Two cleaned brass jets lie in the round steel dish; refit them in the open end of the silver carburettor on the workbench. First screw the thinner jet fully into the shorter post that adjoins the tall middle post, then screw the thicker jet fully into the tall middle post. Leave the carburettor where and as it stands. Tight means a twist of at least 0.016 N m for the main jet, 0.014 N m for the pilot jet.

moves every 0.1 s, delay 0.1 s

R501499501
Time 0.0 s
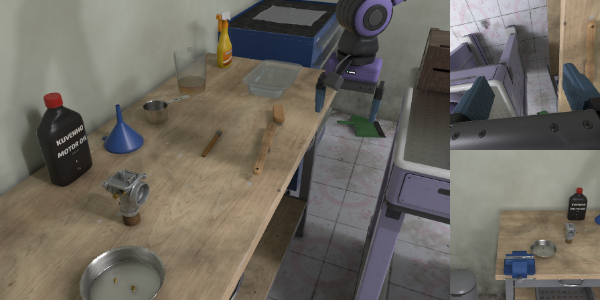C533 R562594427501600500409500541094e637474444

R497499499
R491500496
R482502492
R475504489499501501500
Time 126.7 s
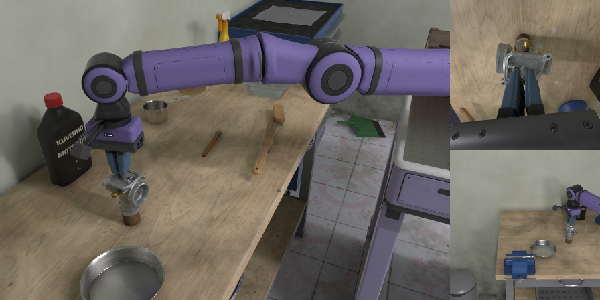C533 R448620414500600500411500545006e551572432

R501500500500554500500
R501500500500553500500
R502500500499552500500
R502500501499553500500
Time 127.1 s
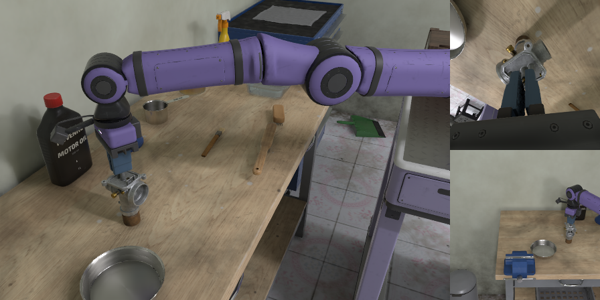C533 R448620415499600500471500596006e551571432

R502500500499554499500
R502500500499553499500
R501500500500553500500
R502500501500553500500
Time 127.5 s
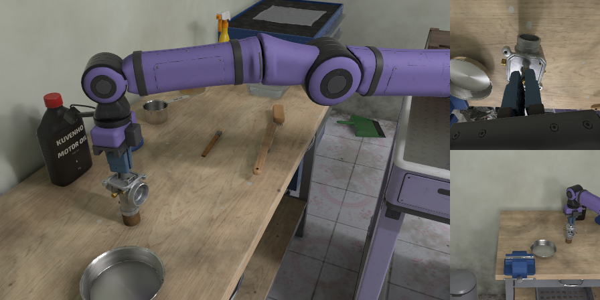C533 R448620414500600500539500592006e551574431

R502501500499553500500
R502501501499552500500
R502501500499553500500
R502501500500553499500
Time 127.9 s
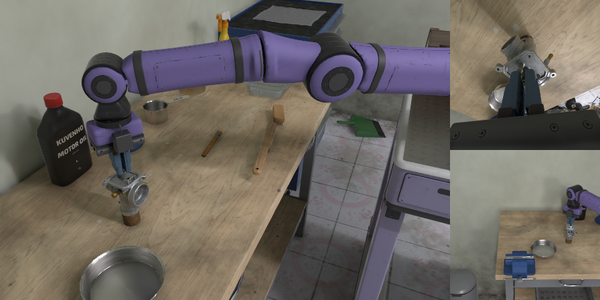C533 R448620415499600500593501536006e552570431

R502501500500553499500
R502501501499553500500
R502500500499553500500
R502500500500552500500
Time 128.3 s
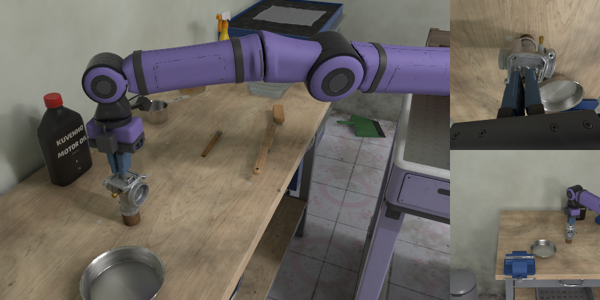C533 R448620415500600500591500459006e552570430

R502500500500546500500
R502500500500538500500
R502500500499527499500
R502499500499517500500
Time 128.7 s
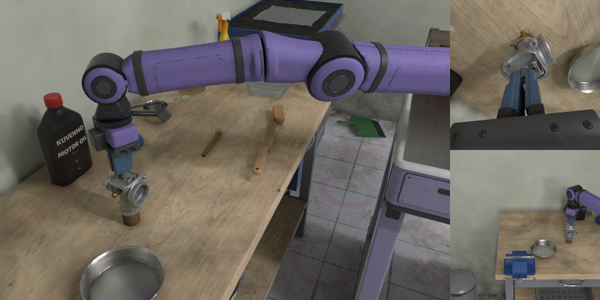C533 R448620414500600500554500416006e552571430

R502500500500508500500
hold
hold
R502498500500500500500
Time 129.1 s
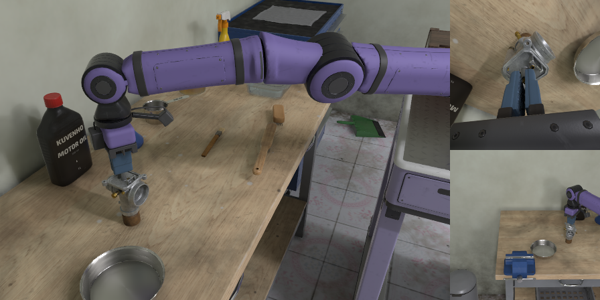C533 R448620414500600500547500412006e552570430

hold
hold
hold
R501499501500493500510
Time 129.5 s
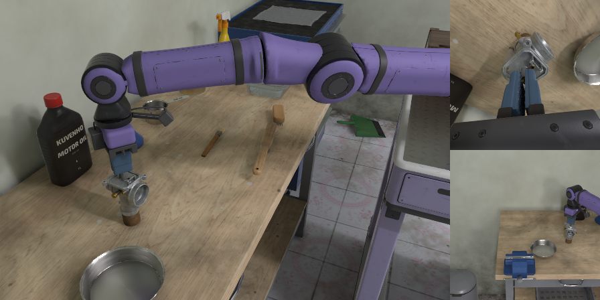C533 R448620414500600500547500412006e552571430

R501499501500485500508
R502499501499475500500
R502497500500465501500
R502497501500456501500
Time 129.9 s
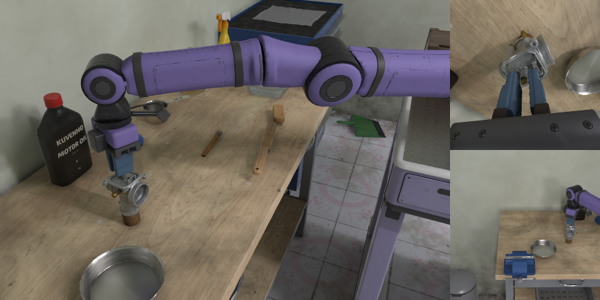C533 R448620414500600500581500441014e552571430

R502497500500450501500
R502499502500448500500
R502498500500448500500
R502499501501448501500
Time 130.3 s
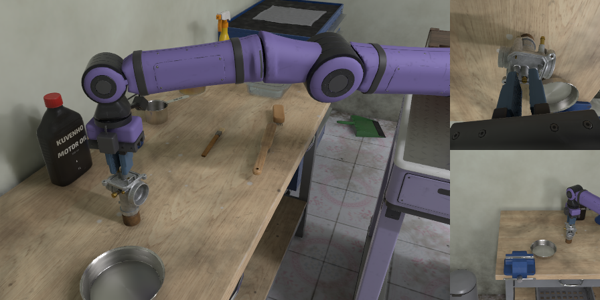C533 R448620414500600500599500515014e551572431

R502498501500448501500
R502497501500448500500
R502499501500448500500
R502499501501448501500
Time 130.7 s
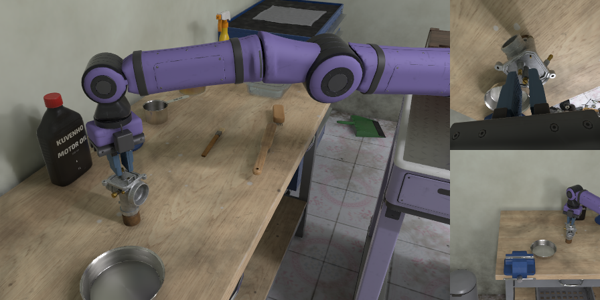C533 R448620414500600500567500574014e551571431

R502497501500448501500
R502499501500448500500
R502498501500447500500
R502499500501448501500
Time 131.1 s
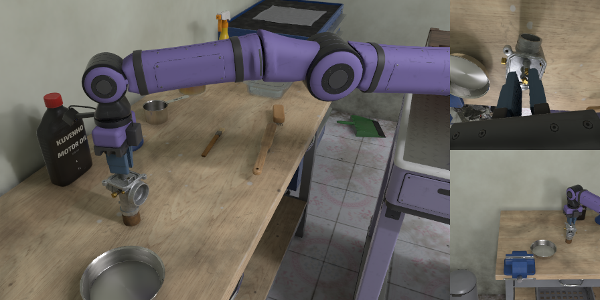C533 R448620415500600500485500599014e551571432

R502498500500448501500
R502498501500448500500
R502499501500448500500
R502499501501448501500
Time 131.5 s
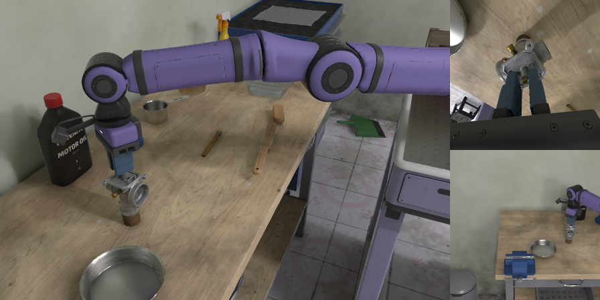C533 R448621415500600500426501568014e551572432

R502497501500448501500
R502498501500448501500
R502499501500447501500
R502497501501448501500
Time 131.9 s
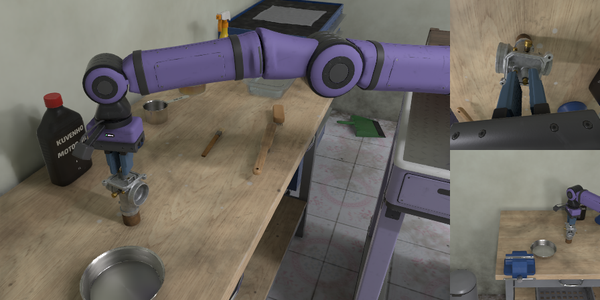C533 R448620415500600500400500496014e552568433

R501498501501447500500
R501498500500448500500
R502499500500449500500
R502498501500454501500
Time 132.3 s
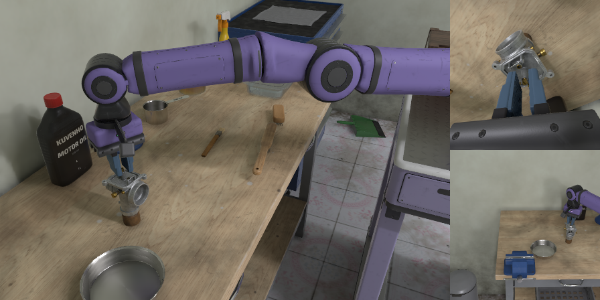C533 R448620415500600500439500421014e551572433

R502499501500460501500
R502498501500471501500
R502498500500481500500
R502499500500490500500
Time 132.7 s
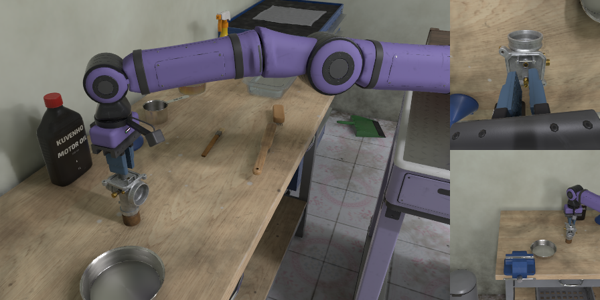C533 R448620415500600500472500404014e551570433

hold
hold
hold
R502498500500506500493
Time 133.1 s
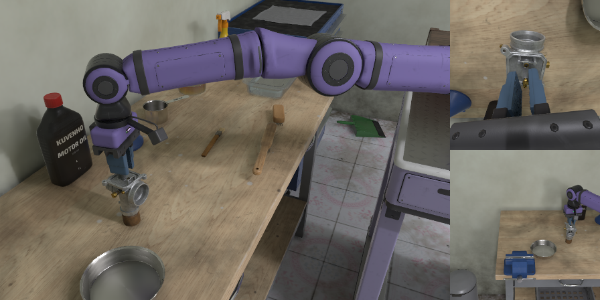C533 R448620415500600500475500403014e551570433

R502498500500513500500
R501498500500522500500
R501498500500532500500
R502498500500543500497
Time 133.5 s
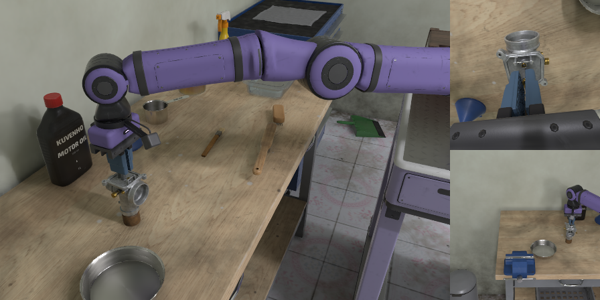C533 R448620414500600500438500421006e551572433

R502499501500550500500
R501499500499552500500
R501499500499553500507
R502499500500553500500
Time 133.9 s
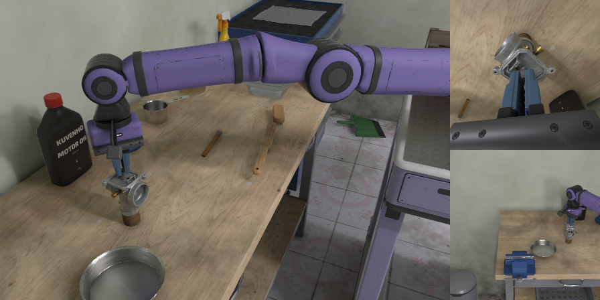C533 R448620414500600500401500487006e551572432

R502499501500553500500
R501499500499553500500
R501499501499553500500
R501499500499552500500
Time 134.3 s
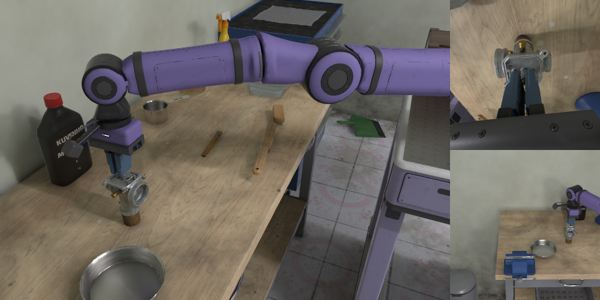C533 R448620414500600500416500554006e551572432

R502499501500553500500
R502499501500553500500
R502499500499553500500
R501499500499552500500
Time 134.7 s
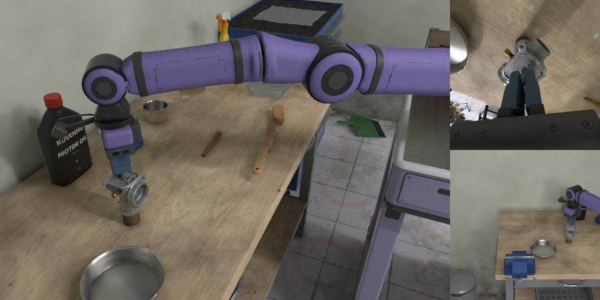C533 R448620414499600500481500598006e551571432

R502500501499552500500
R502500501499553500500
R502499501499554499500
R502499501499553499500
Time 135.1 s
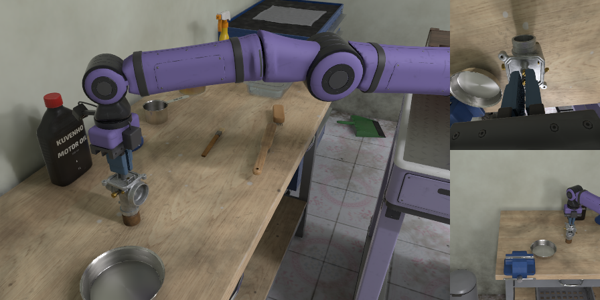C533 R448621415500600500557500582006e551573431

R502499501500552500500
R502499500500553500500
R502499500500553500500
R502499501499554500500
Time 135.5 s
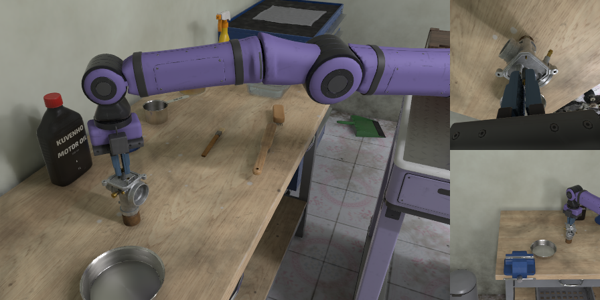C533 R448621415500600500600500508006e551571431

R502499501499554500500
R502499501499553500500
R502499500500552500500
R502499500500546499500
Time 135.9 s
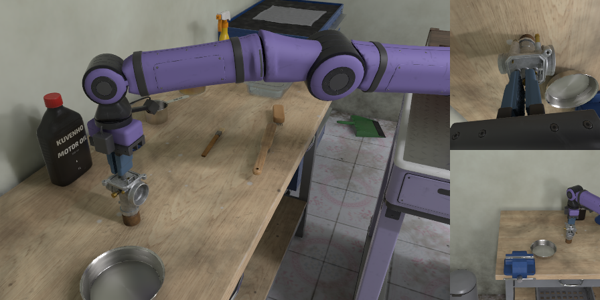C533 R448621415500600500576500435006e552569430

R502499500500537499500
R502499500500527500500
R502498500500517501500
R502498500500508500500
